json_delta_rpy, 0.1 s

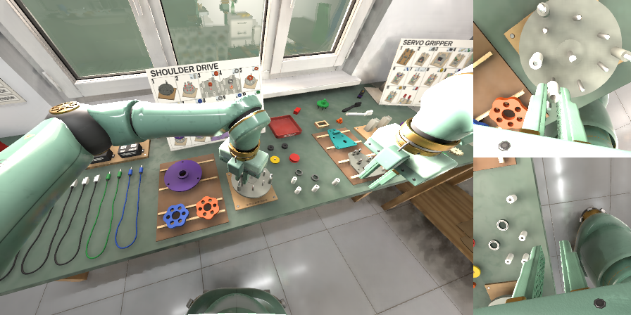R 406 -317 173, -1 0 -100, -94 -34 1, 20. L 454 -15 102, 1 0 -100, -52 -85 -1, 13. Base. Head 0 51. Camera 212 0 494, 63 0 -78, 0 -100 0

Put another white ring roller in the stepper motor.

{"left": {"rotation": {"roll": 0.0, "pitch": 0.2, "yaw": 0.0}, "grip": 0.10}}
